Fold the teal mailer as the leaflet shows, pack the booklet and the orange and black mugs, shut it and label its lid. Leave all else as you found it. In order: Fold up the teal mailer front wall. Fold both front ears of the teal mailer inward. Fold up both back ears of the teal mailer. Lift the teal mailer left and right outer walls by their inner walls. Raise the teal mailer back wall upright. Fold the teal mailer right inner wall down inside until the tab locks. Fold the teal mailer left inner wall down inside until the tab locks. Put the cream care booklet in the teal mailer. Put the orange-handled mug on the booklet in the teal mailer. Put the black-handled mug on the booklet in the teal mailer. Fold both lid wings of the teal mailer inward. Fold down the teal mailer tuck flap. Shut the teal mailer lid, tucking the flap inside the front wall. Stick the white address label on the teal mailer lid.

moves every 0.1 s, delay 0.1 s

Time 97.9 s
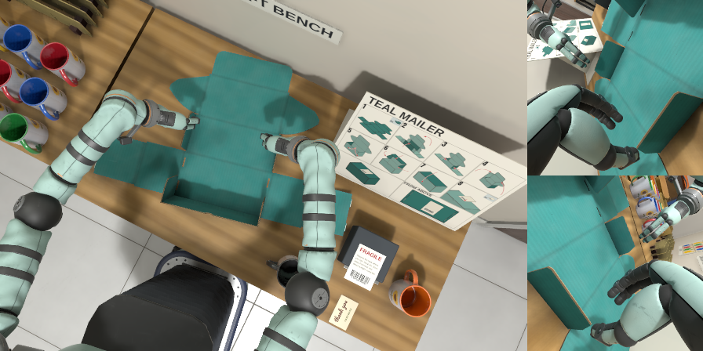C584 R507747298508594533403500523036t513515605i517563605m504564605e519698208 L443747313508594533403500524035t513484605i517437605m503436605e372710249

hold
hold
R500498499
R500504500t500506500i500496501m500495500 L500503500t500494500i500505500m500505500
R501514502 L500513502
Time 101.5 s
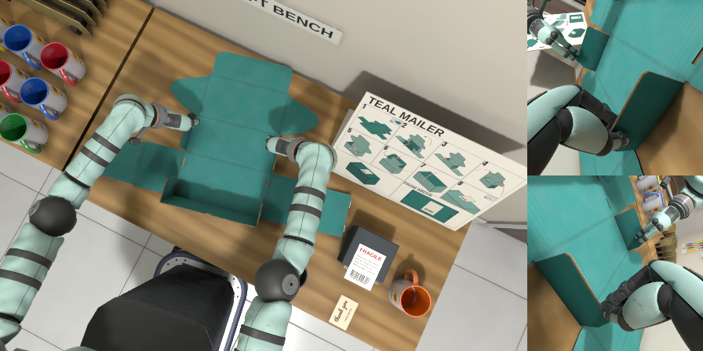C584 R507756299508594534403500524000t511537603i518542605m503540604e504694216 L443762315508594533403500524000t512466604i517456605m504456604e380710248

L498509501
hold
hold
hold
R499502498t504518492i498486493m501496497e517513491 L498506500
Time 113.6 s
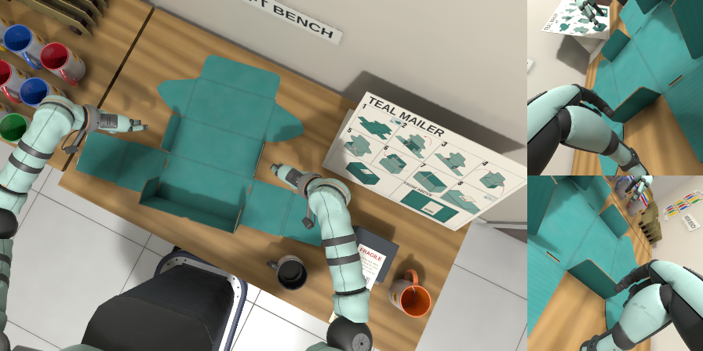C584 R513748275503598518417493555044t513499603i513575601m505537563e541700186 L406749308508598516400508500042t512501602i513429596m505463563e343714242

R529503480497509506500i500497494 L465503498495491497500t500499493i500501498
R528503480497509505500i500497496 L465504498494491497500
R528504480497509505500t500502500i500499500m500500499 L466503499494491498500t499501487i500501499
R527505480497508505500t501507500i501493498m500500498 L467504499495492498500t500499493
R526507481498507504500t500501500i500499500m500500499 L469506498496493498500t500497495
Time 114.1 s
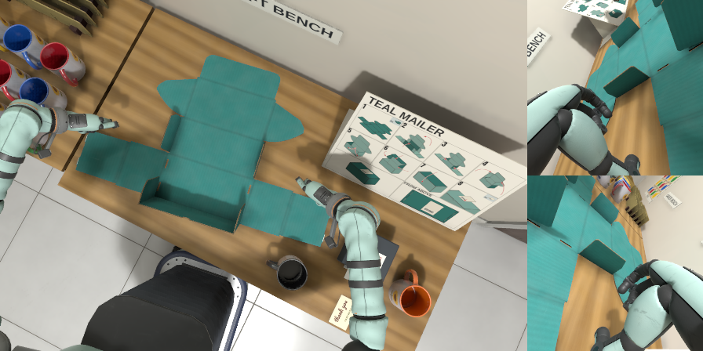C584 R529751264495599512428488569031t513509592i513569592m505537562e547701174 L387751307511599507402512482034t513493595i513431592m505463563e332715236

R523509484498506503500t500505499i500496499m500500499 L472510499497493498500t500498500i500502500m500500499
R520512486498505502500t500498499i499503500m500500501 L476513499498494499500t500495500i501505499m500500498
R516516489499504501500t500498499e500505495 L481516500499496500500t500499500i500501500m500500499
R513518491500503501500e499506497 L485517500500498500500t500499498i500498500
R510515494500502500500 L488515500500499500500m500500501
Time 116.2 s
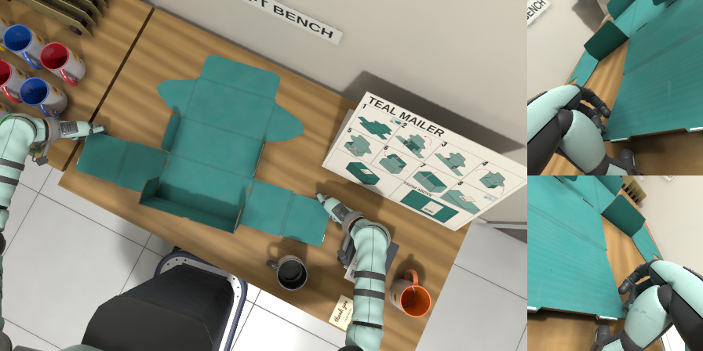C584 R541773256491599511438486577030t513510591i513568592m505537562e545711168 L373773307513599504405514471030t513490591i513431591m505463562e332722231

R491495502 L508496496
R492492501 L508493497
R493489501 L507489497
R493485501 L506485497
R493482501 L506481497
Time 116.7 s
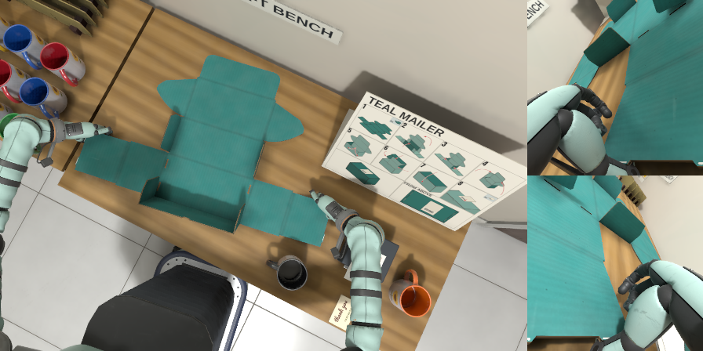C584 R537770257491599511437486577030t513510591i513568592m505537562e545710167 L377770306512599504405513471030t513490591i513431591m505463562e331722230

R492479501 L507478497
R491477501 L508477496
R489475502 L510475496
R486472503 L513473495t501500500
R487473503t501501499 L513474495
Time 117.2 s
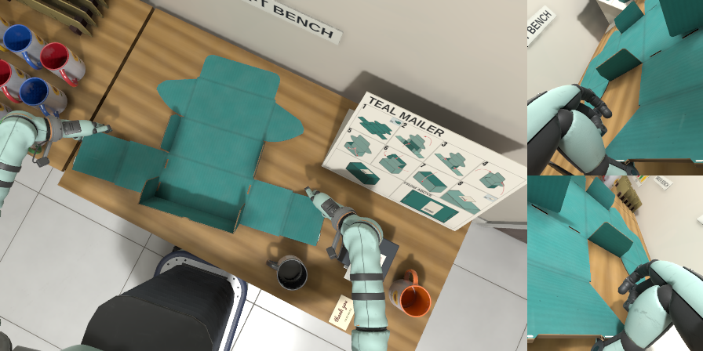C584 R532758259492599511438486577030t512510591i513568592m505537562e548704166 L382758305512599504405513471030t512490591i513431591m505463562e328718230

R489478503e503487505 L511478496
R492486502t501501499 L507485497
R496493500 L503493498
hold
hold
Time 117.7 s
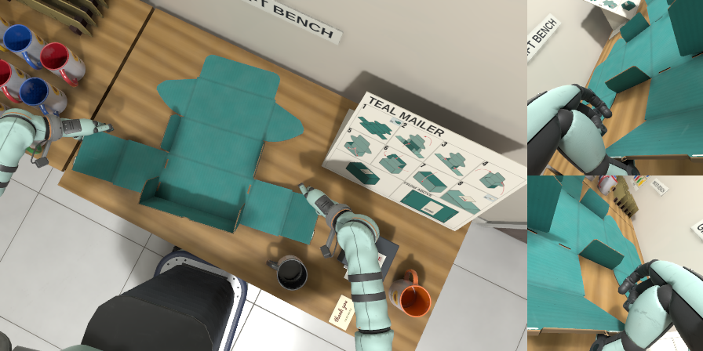C584 R527751260491599511438486577029t513511590i513568592m505537562e550699167 L386751303513599504405513471030t513490591i513431591m505463562e326715232

R494492500 L506492497
R486486502 L512485494
R480481503t500499500 L516480492
R476477504 L520478491
R474476506500501500500 L524477491500499500500
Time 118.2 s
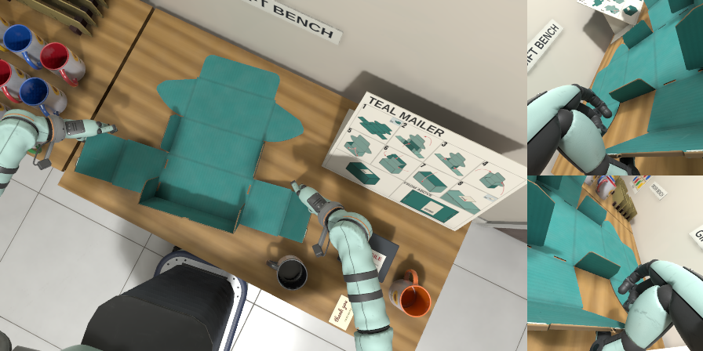C584 R521745261491599511438486577029t513511591i513568592m505537562e551696168 L392744301512599504405513471030t513490591i513431591m505463562e326714233

R474478507500502500500 L525478491500498499500
R478482506500502500500 L522482492500498499500t500499499
R483486504 L516486494
R490491502500501501500 L509492496
hold
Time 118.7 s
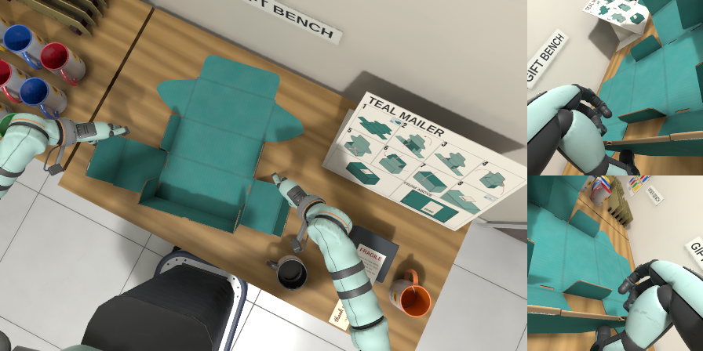C584 R510736265492599511439486578030t513510591i513568592m505537562e550691173 L402736298513599504406514469030t513489591i513431591m505463562e328710236

hold
hold
Lt501501500
hold
L500499500
Lt500501500
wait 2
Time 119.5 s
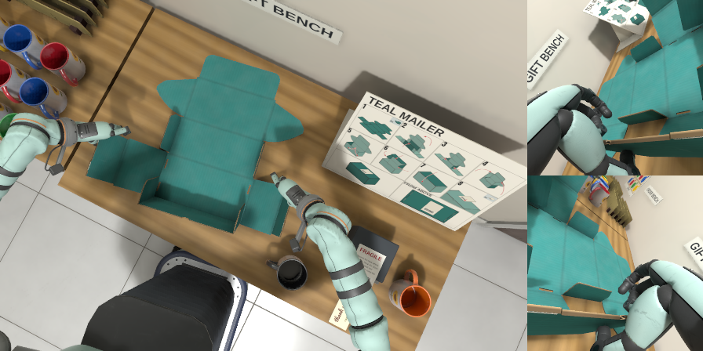C584 R509735265491599511440486579030t513510591i513568592m505537562e550691173 L403735298513599504406514469030t513490591i513431591m505463562e329710236

R493490501 L507490497500498500500
R485482504500502500500 L515482494
R475478507500503500500 L525478491500497500500
R467478510500503500500 L533479489500496500500e518496513
R462483511500504500500 L538483488500496500500
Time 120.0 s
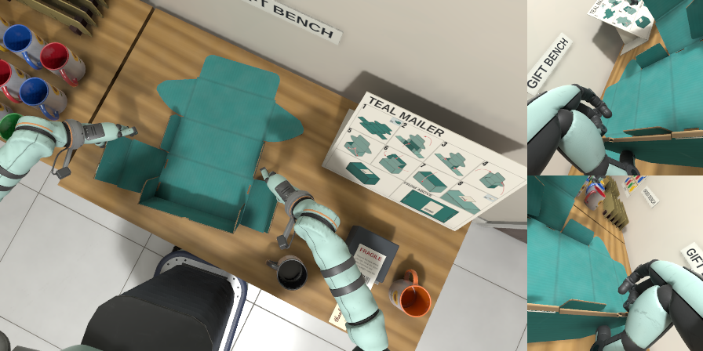C584 R501728268492599511442486580030t513510591i513568592m505537562e549689177 L411729295513599505407513465031t513490591i513431591m505463562e330708239

R460489512500504500500 L540489488500497500500
R459495512501503500500 L541495488500497499500
R460500513501503500500t503502500 L541500488500496499500t503498499
R465503511500503501500 L536504490t504497499m500502500
R473503508500503501500t504502500 L528504492500498498500t505497499
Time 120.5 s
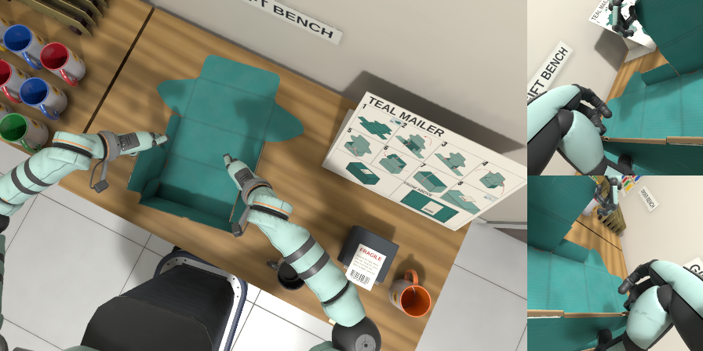C584 R480724274494599511447487584032t509508591i513568592m505538562e541687191 L433724289511599506409512459033t509492591i513431591m505462561e344707246

R485503504501502501500t506503499m500497500 L516503495500498498500m500503501
R495501501t507503499 L505500497t506497499
Rt506504499m500497500 Lt506497499
Rt507504498m500497501 Lt507496498
Lm500503501
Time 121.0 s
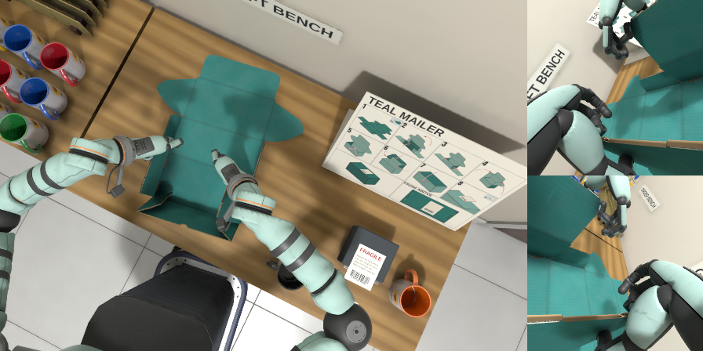C584 R475725276494599512448487585032t510508592i513568592m505537562e537688196 L439726288511599506410513458032t510491591i513431591m505462562e349708247

Rt507505497 Lt508496498
Rt508505497m500497501 Lt508496497m500503502
hold
R500498498t509504497i500502501 Lt508497498i500498502m500504502
R502493491t511498504i500508507 L494493494t510503505i499492508
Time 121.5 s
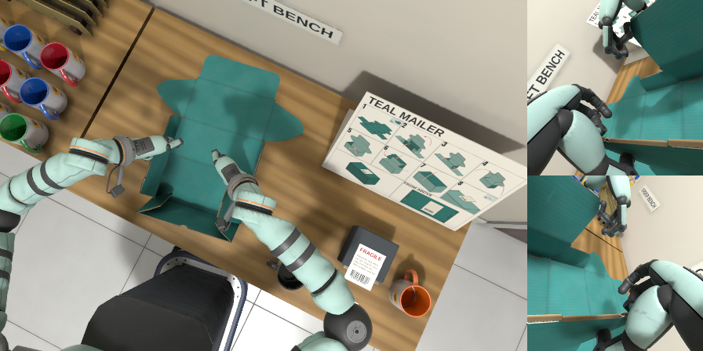C584 R475725276494599512448487584031t511509592i513568592m505537562e537688196 L438726288511599506410513458032t511491592i513431591m505462562e349708247

R504486483t513492511i500513513 L487486488t511509512i499487514
R508477476t508486512i500515511m499497501 L480477484t507514512i500484510e481493497
R512470472t508489508i500512505 L474470483t506511508i501489504m499501500e477487497
R513470477t498491502m500501499 L477470489t500508502i501495500m500499499e481483499
R511473488t493495500i500503500m500502499 L484473497t495505499m500498499e489483502
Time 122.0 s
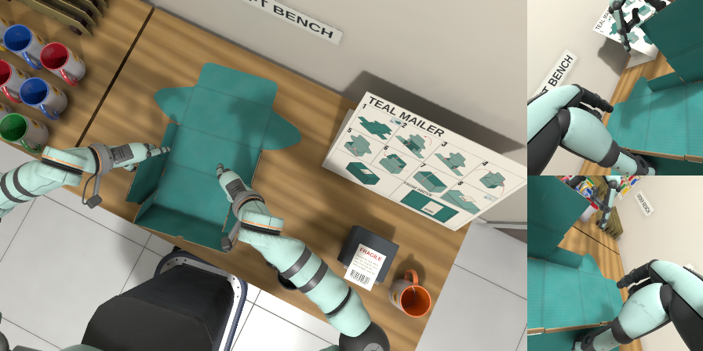C584 R479715266493599512449486585054t522495604i512587604m505534564e544682189 L429715281512599507410514458055t521506604i513412604m505466564e340704246

R508483496t491496499 L491482501t492503499i500499500m500497499
R504494499
R501497499m500501500
hold
Rt499499500
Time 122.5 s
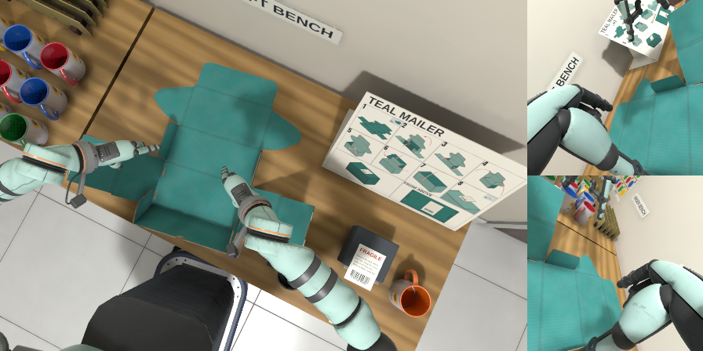C584 R481709264493599512449486585059t514490603i512587604m505536562e546678185 L426710282512599506410514458061t513510603i513411604m505463563e337699247

hold
hold
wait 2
Li501500500m500500506
Li503500500m499494523
Li504500501m498471539
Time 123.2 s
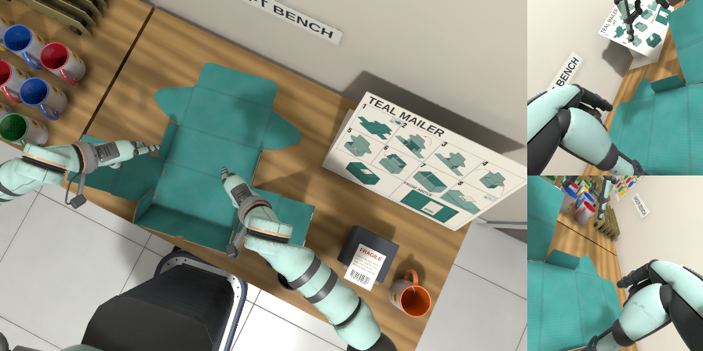C584 R481709264493599512449486585060t513489603i512587604m505537562e546677185 L426710281512599506410514458061t513510603i513411604m505463564e337699247

Li504500501m498452536
Li503500500m499459521
Lm500473505
Lm501486500
hold
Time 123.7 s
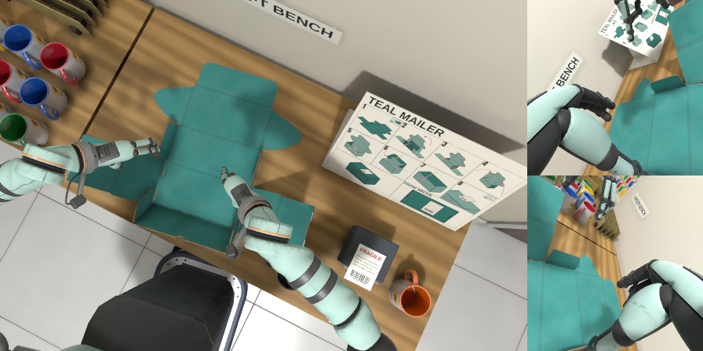C584 R481709264493599512449486585060t513489603i512587604m505537562e546677185 L426710281512599506410514458081t513510603i518411604m503419606e337699247

hold
Ri502502500m500500507
Ri503502500m499506523
Ri504502500m498528539
Ri504501500m498548535
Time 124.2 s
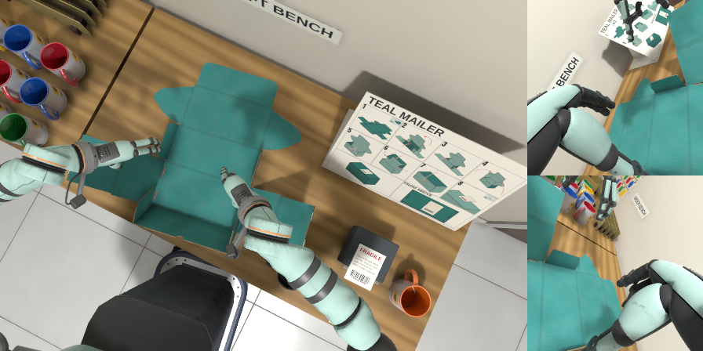C584 R481709264493599512449486585061t513489603i514588604m505536570e546677185 L426710281512599506410514458081t513510603i518411604m504411606e337699247

Rm499542521
Rm501531505
Rm501515500
hold
R497501496500498500500m500503500 L500501500500502500500t500496501i500509501m500504499
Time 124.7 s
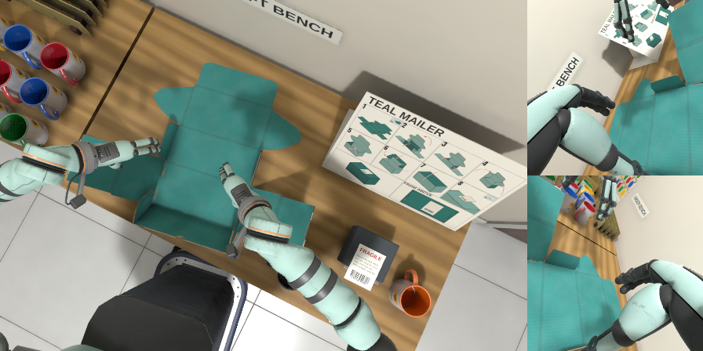C584 R481709264493599512449486585081t513489603i518590604m503585606e546677185 L426710281512599506410514458081t513510603i518411604m504411606e337699247

R491506487499495499500 L500507505502505501500t500491501i500515501m500510499
R484512477499491498500 L501515509503508502500t500488501i500515501m500511500
R479518468498487498500 L502521513504512503500t500487500i500513500m500512500
R475521463497484498500 L502525515505514503500t500489500i500513500m500513500
R474521462497484497500 L502526516505515503500t500488500i500506500m500512500
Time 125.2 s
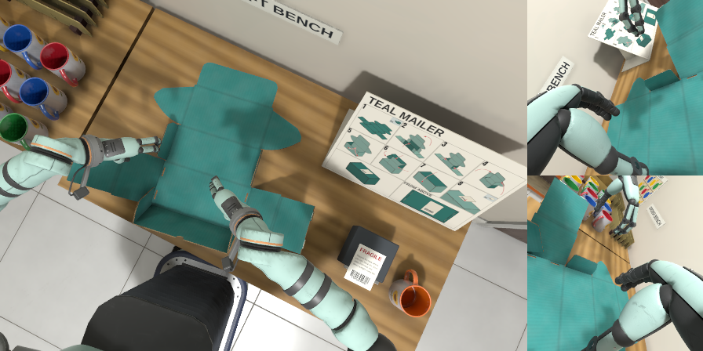C584 R475715255494599510438489578081t513489603i518590604m504590605e547680184 L427716286511599508405513470062t513499605i518427605m504422605e339703246

R473521462498484497500 L501526516505515504500t500494500i500505500m500511500
R473522461497483498500 L501526516506515504500t500495500i500502500m500505500
R473522461497483498500 L502526515506515503500t500496500m500503500
R473522461497484497500 L502526515506515503500
R475520464497485497500 L502525516506515503500t500498500i500502500
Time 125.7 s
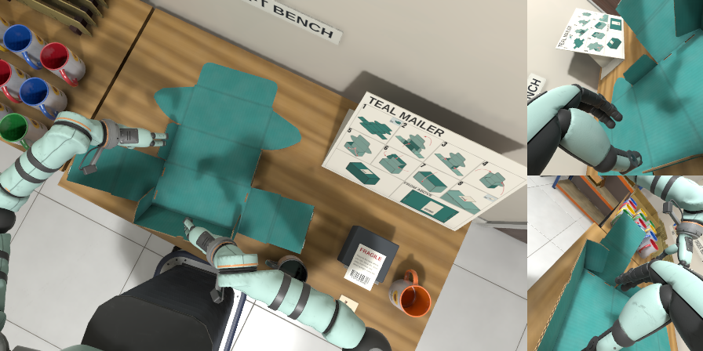C584 R461728234497600504417495555081t513489603i518590604m504590605e545687185 L428732295508599515400508499040t513488605i518436605m504435605e347709247

R479516470498487498500 L501525516506514504500t500491499i500507499m500504499
R485511479499491499500 L501524514505513504500t500499500i500501500m499500500
R492504489499496500500 L501519512504512503500i500499500
R498500496 L501513508504509502500
hold
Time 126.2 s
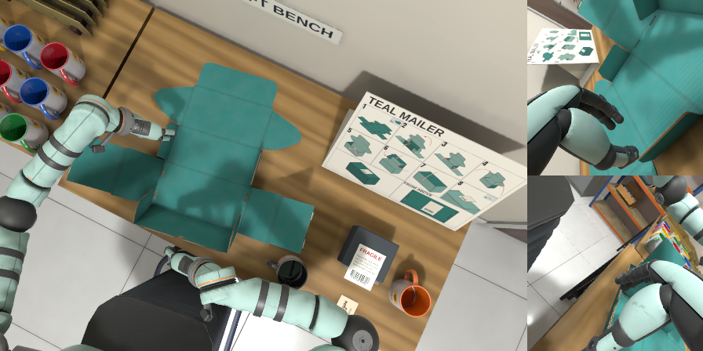C584 R451736221500600500407500538081t513489603i518590604m504590605e542693188 L429745304507597521403501526034t513484604i518438605m503437605e357711248

L500500500
L500498499
hold
hold
L500509501t500498500i500501500m500501500
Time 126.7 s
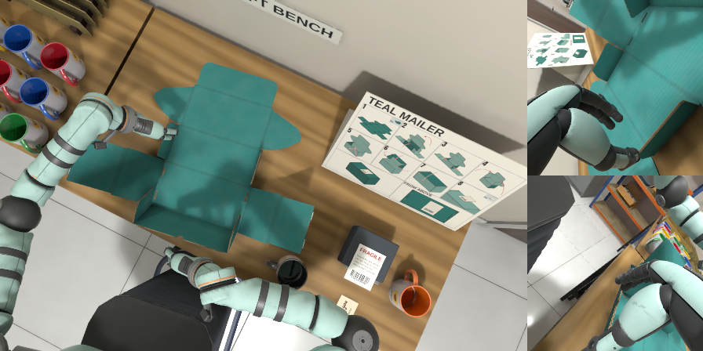C584 R451736221500600500407500538081t513489603i518590604m504590605e542693188 L429747305507597523404500529036t513485605i518437605m503436605e359711248

L500519503t500495500i500504500m500505500
L501524504
R500500499 L501524504t500495500i500504500m500505500
R500511500 L501519502t500496500i500504500m500505500
R500524501 L500513500t500496500i500504500m500505500
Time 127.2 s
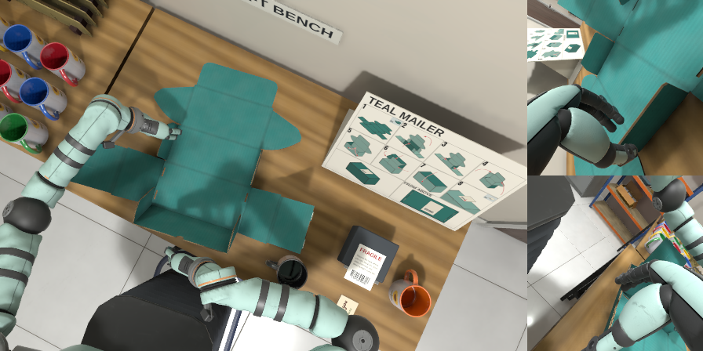C584 R451737221500600500407500538081t513489603i518590604m504590605e542693188 L429759308507597523404500529027t513480605i518441605m503441605e363714247

R500533503 L499507500t500496500i500504500m500505500
R502535506 Lt500496500i500504500m500505500
R503522511 L500499499t500496500i500504500m500505500
R505506516 L500499499t500495500i500504500m500505500
R505497518 L500500499t500495500i500504500m500505500
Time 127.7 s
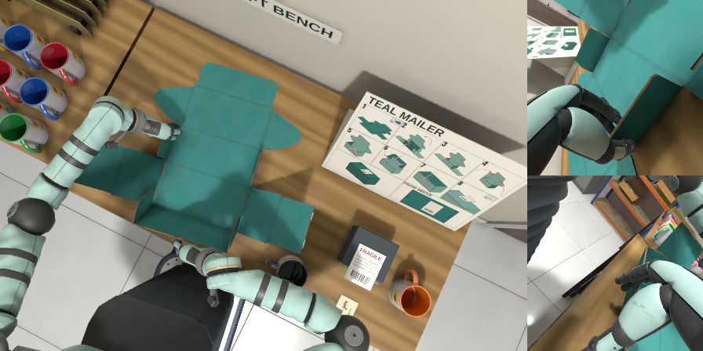C584 R452751225500600500407500537081t513489603i518590604m504590605e540703186 L429762308507597523404500529014t513475605i518447605m503449605e365715247

R505494518 Lt500495500i500504500m500505500
R505493518 Lt500495500i500504500m500505500
R505494517 Lt499495500i500504500m500505500
R505495515 Lt499495500i500505500m500505500
R504496513 Lt500499500i500505500m501501500
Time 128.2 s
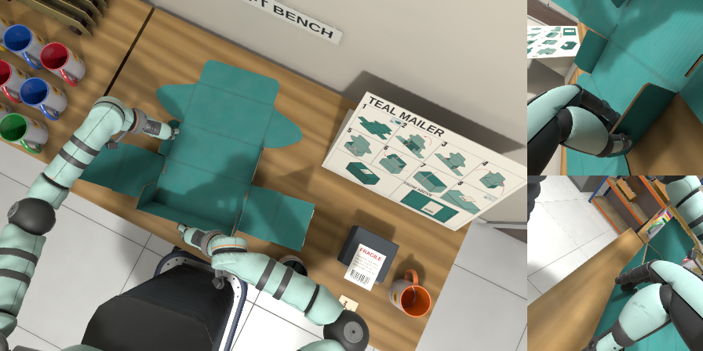C584 R456749236500600500407500537081t513489603i518590604m504590605e539699189 L430762308507597523404500529002t513469605i518453605m503455606e365715247

R503497509 Li500505500
R502497506 Lt502483494i499508497m501506497
R501498503 Lt504469485i498516491m501511494
Lt506460475i498522486m501515492
Rm499500499 Li498522486
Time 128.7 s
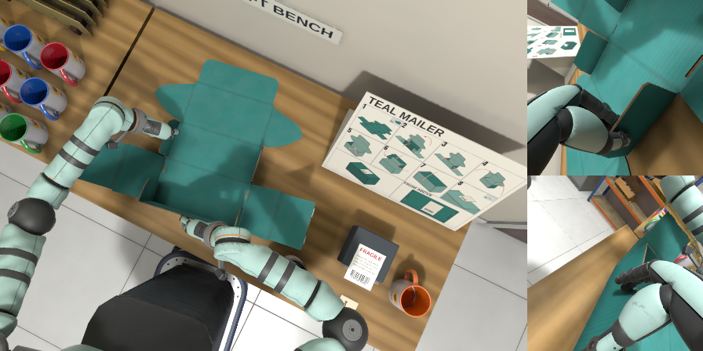C584 R457749240500600500407500537081t513489603i518590604m504589605e538698191 L430762308507597523404500529000t513466605i518456605m505456606e365715247

Lt505463476m499515491
hold
hold
R499498498m500500501
R499498496
R498498494
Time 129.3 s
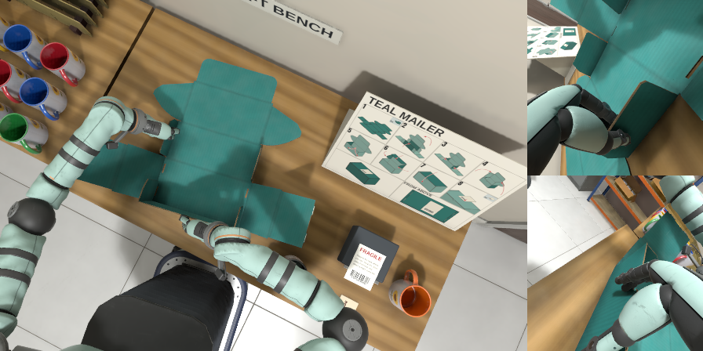C584 R457749240500600500407500538081t513489603i518590604m503589605e538698191 L430762308507597523404500529000t512465604i517456605m503456606e365715247

R497498492
R497495489
R496490487
R496475494500499500500
R496463506501499499500
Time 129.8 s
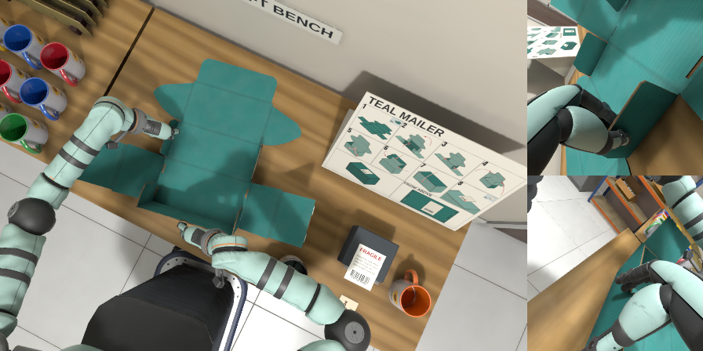C584 R455747235500600500407500538081t513489603i518590604m503589606e539697190 L430762308507597523404500529000t512465604i517456605m503456606e365715247

R494474525502499499500
R492493542503499499500
R492502550505500498500
R493504549505500498500
R494504541504499499500
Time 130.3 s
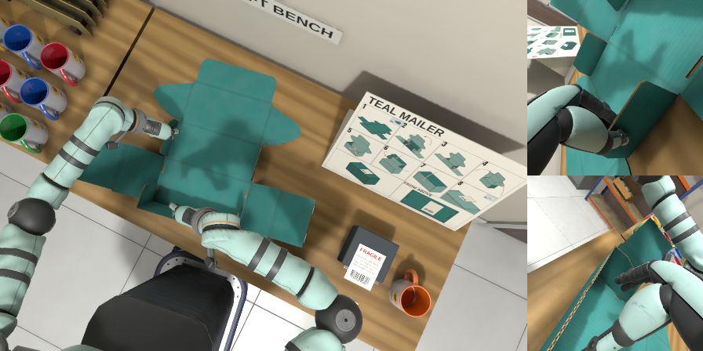C584 R452737251502600505407500536081t513489603i518590604m503589606e532692200 L430762308507597523404500529000t512465604i517456605m503456606e365715247

R495503531504499499500
R497501517
hold
R500499500
hold
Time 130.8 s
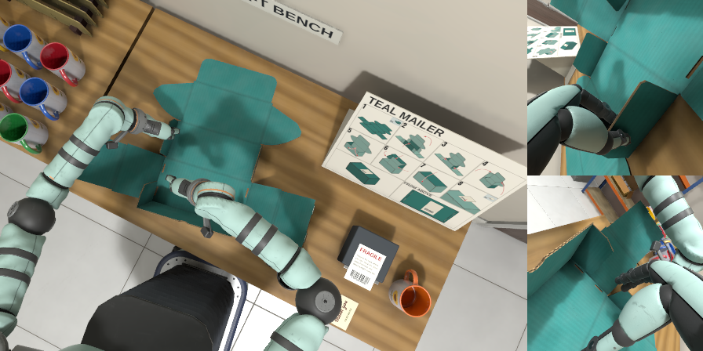C584 R450739266504600509406500535081t513489603i518590604m503589606e524693206 L429762308507597523404500529000t512465604i517456605m503456606e365715247

R500501500501500500500 Lt506466479i498520488m501514492
R500511505504499499500 Lt504472485i499516492m501511494
R500523510508498497500 Lt503479491i499511495m501509496
R499535516511496496500 Lt502484494i499508497m500507497
R498542520513495496500 Lt502487495i500506497m500506497
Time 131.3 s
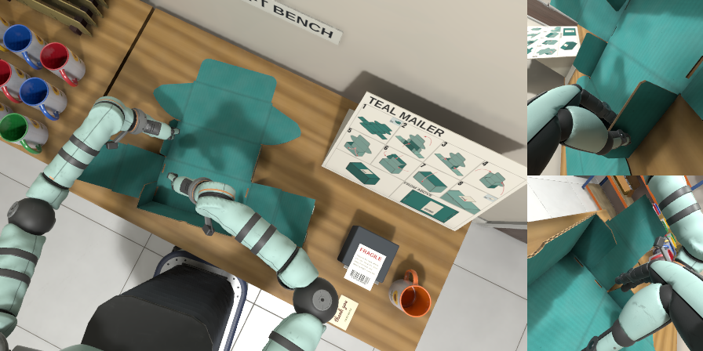C584 R450745269505599515406500534081t513489603i518590604m503589606e523697206 L429762308507597523404500529000t513466604i517456605m504456606e365715247

R498543518511496497500 Lt502489496i500505498
R499540514508498497500 Lt501491497i500504499m501505498
R499533510 Lt501492497i500503499
R499526505 Lt501492498
R500517501501500500500 L499499497t501493498i500503499
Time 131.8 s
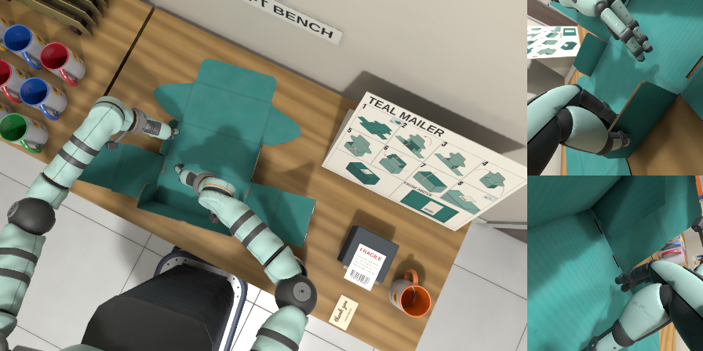C584 R449767278509595531404500528081t513489603i518590604m503589606e514710205 L429762308507597523404500529000t513467605i518455605m504456606e365715247

R500508500 L498499494i500502499m500504498
R501505499 L498500493501499499500
L498500494t503493498
Ri501498501m501500500 L497500496
L498500497i500501500
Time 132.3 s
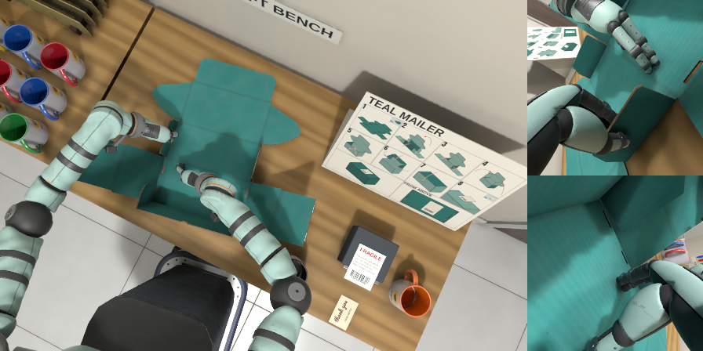C584 R449771279508594532404499528081t512489603i517591604m503590605e512713204 L429762306507597524404500528000t511467605i518455605m504456606e362717245

Rt501501500i501497501
hold
hold
R501504500t502502501 Lt503494498
Ri501496502
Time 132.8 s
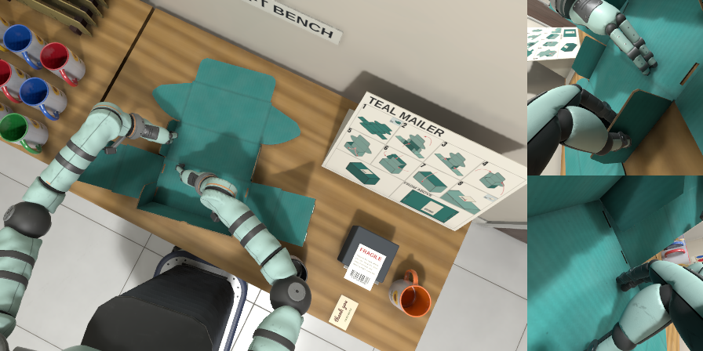C584 R449771279508594532404499528081t512488603i517591603m503590605e512713204 L428763305507597524404500528000t512467605i518455605m504456606e362717245

hold
Ri501495502
Rt502502501 Lt503490497i499504498m500505497
Lt504479491i499511495m500509495
Lt506467482i498519490m501513493
Rt502503501m501501500 Lt507462476i498522487m501515491
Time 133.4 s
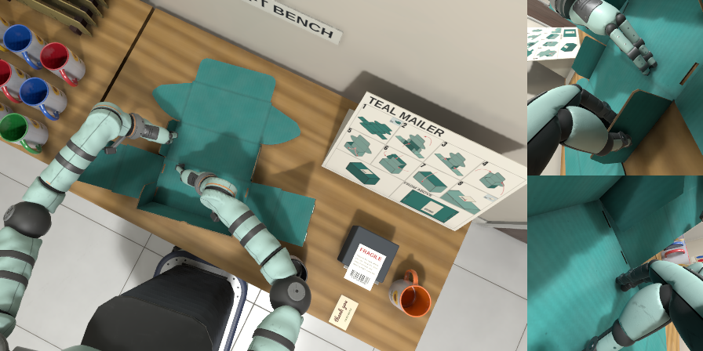C584 R449771279508594532404499528081t512489603i518590604m504589605e512713205 L428763305507597524404500528000t513467605i518456605m503456606e362717245

Ri501495502m501501499 L500498499
hold
hold
Rm499500500 Lm501515491
hold
Rt502504501 L499498498501499500500
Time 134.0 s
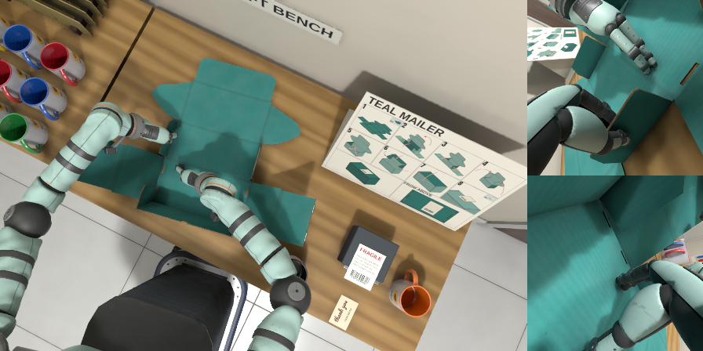C584 R449771279508594532404499528081t513489603i518590604m504590605e512713205 L428763305508597524404500528000t513466604i518457605m504456606e362717245

Ri501494502 L498493494503499500500
L497488489505499499500
L495485483506499498500
L493484477507500498500
Rt502504501 L492485474508500498500
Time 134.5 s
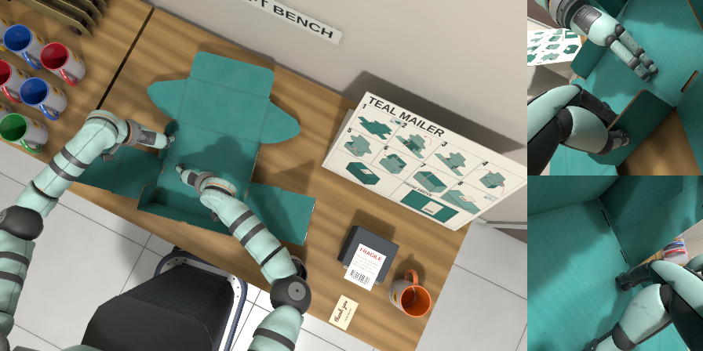C584 R449771279508594532404499527081t513489603i519591604m503590605e512713205 L427759302508595531404500527000t513466604i518457605m503457605e354720242

Ri499492503 L493488472508500497500e475513481
Rt502505501 L494493470508500497500
Rm499499501 L493498469508500498500
Rt502505501m498499502 L493505470508500498500
L493511473507501498500
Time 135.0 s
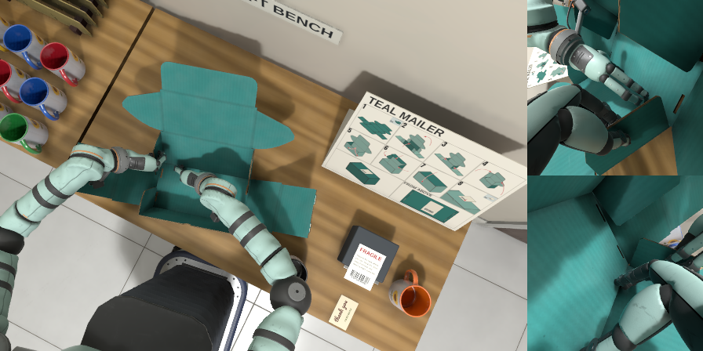C584 R449771279507594533404498527081t513491603i518586605m505591604e512713204 L423754288512588547404499526000t512466604i517457605m503457605e340726231

Ri500499500m497498502 L495513483503501499500
Rt503501500i501500500m496497502 L498512493500500500500
Ri502501500m496496502 L499509499499500500500
Rt504501500i502502500 L499508501
Ri503502499m493496501
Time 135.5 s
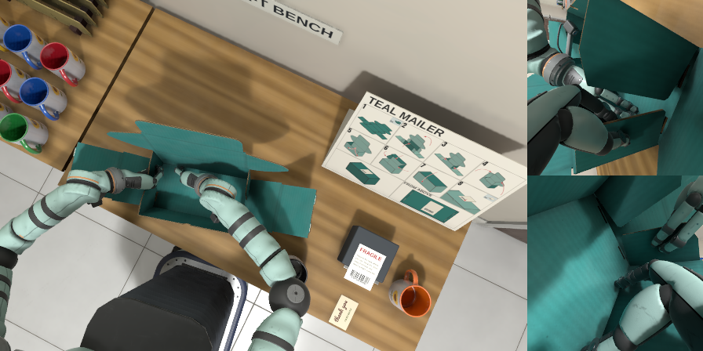C584 R449771278508594532404499527081t512493603i516585606m507592605e511713205 L421757280515583553404500527000t512466604i517457605m503457605e335730224

Ri503503499m493495501
Rt505501500m492495501
Ri504504499m492494501
Ri504505498m493494501
Ri504505498m492494501
Rt506501500i504505498m492493501
Ri504505498
Rm491492501
Ri504505498
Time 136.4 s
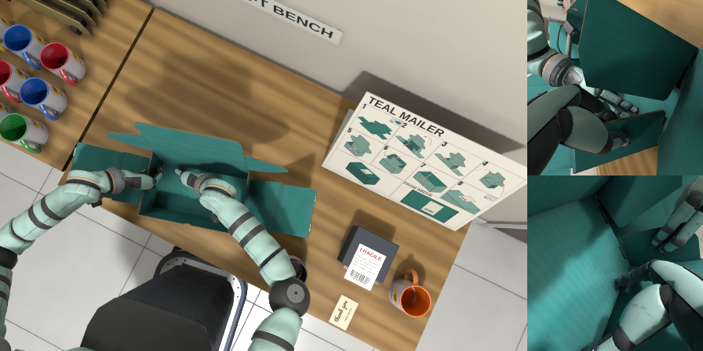C584 R449771278508594532403499526081t512492603i518588605m507591605e511713205 L421757280515583553404500527000t512466604i517457605m503457605e335730224

Rt506501500m491492501
Rm490491501
Ri503505498
Rt506501501
Ri503504498m490491500
Rm490490501
Ri503502499
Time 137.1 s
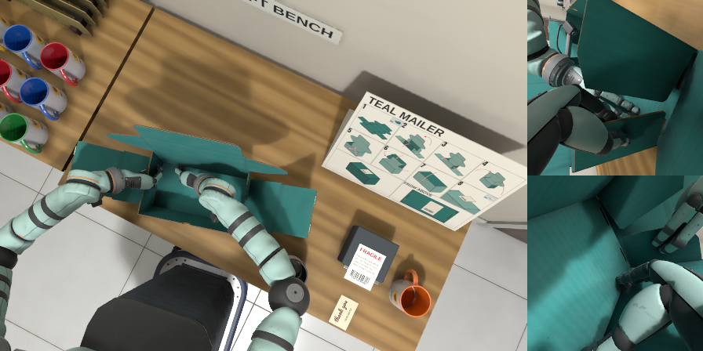C584 R448771278508594532403500526081t512492603i518590604m504590605e511713205 L421757280515583553404500527000t512466604i517457605m503457605e335730224

Rt507502500
hold
Rt507502500
Ri503502499
Ri503501499
Ri503501499
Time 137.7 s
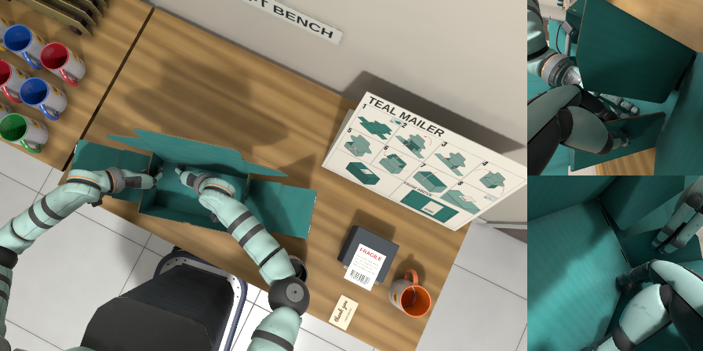C584 R448771278508594532403500526081t513491602i518590604m503590605e511713205 L421757280515583553404500527000t512466604i517457605m503457605e335730224

Ri503501499
Ri503501499
Rt507502500i503502498m493491500
hold
Rm494491500 Lt509463476m502514492
Rt506502501
Rt505502501m494493501
Ri504503498
Ri504503498
Rt503503500m495494501
Ri503503498m495495501
